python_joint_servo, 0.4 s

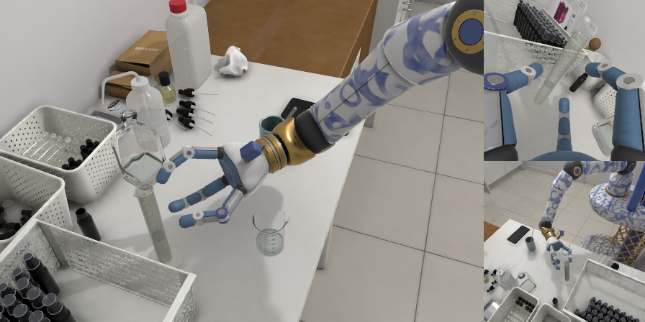R joints -51 77 12 72 83 73 -59, 149 615 117, -77 64 -10, 64 77 1, 65, tips 0 -41 146, 35 20 147, -35 20 147. Torso joints 539. Camera -202 338 628, 64 30 -71, 38 -92 -5
arm.servo_j([-0.884, 1.351, 0.214, 1.259, 1.454, 1.276, -1.028])
arm.gripper.move(0.065)
arm.move_thumb(0.000, -0.041, 0.146)
arm.move_index(0.035, 0.020, 0.147)
arm.move_middle(-0.035, 0.020, 0.147)
torso.move(0.539)

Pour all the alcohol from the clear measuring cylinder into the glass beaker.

arm.servo_j([-0.930, 1.377, 0.246, 1.241, 1.481, 1.221, -1.042])
arm.gripper.move(0.066)
arm.move_index(0.036, 0.020, 0.146)
arm.move_middle(-0.036, 0.020, 0.146)
